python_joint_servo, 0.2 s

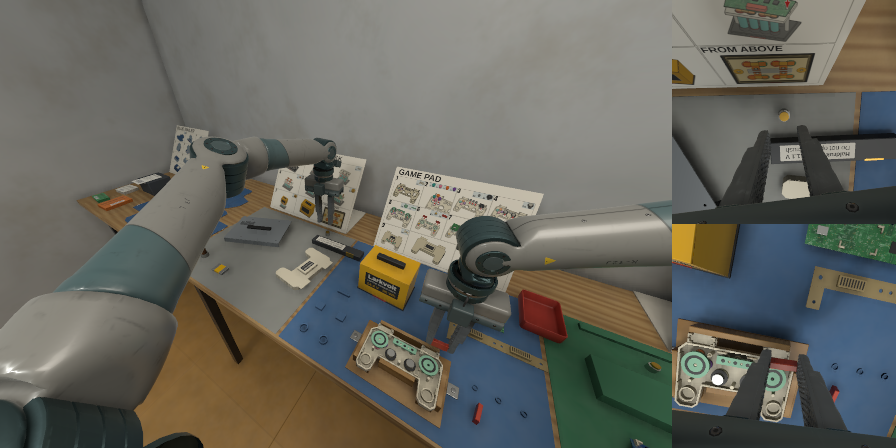R joints 110 25 -110 126 -82 71 -78, 457 -76 75, 0 -1 -100, -10 -99 1, 31. L joints 102 29 -117 52 112 -81 17, 783 339 80, -1 -1 -100, -4 -100 1, 33. Torso joints 603. Base. Camera 139 35 545, 77 31 -56, 38 -93 0
right.servo_j([1.920, 0.444, -1.923, 2.195, -1.425, 1.239, -1.370])
right.gripper.move(0.031)
left.servo_j([1.787, 0.501, -2.043, 0.906, 1.961, -1.413, 0.290])
left.gripper.move(0.033)
torso.move(0.603)
base.move(0.000, 0.000, 0.000)

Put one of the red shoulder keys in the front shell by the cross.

right.servo_j([1.899, 0.417, -1.939, 2.186, -1.456, 1.211, -1.297])
right.gripper.move(0.029)
left.servo_j([1.762, 0.471, -2.049, 0.845, 1.955, -1.397, 0.310])
